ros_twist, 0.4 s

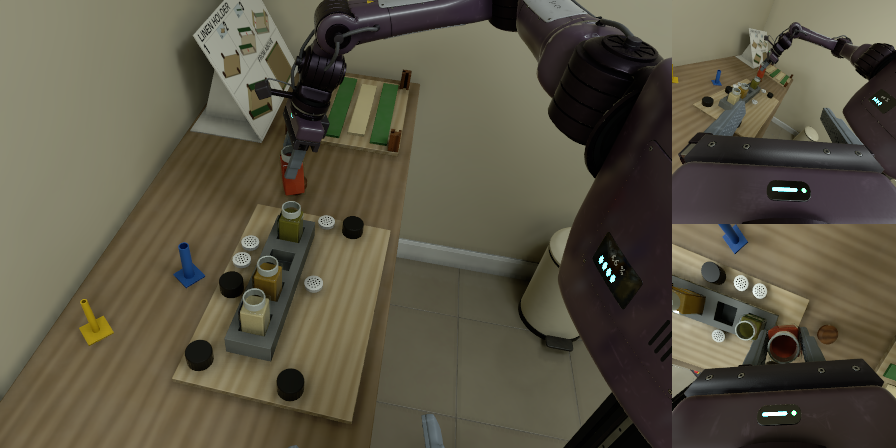R 393 -570 171, 27 1 -96, 8 -100 1, 44. L 395 67 370, -18 -97 -16, -90 9 44, 110. Camera 473 238 805, -16 -70 -70, -99 16 7

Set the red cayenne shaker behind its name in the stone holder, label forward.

right_twist: {linear: {x: 0.069, y: 0.153, z: 0.107}, angular: {x: 0.04, y: 0.06, z: 1.14}}
right_gripper: {position: 0.033}
left_twist: {linear: {x: 0.001, y: -0.001, z: 0.000}, angular: {x: 0.00, y: 0.00, z: 0.00}}
left_gripper: {position: 0.110}
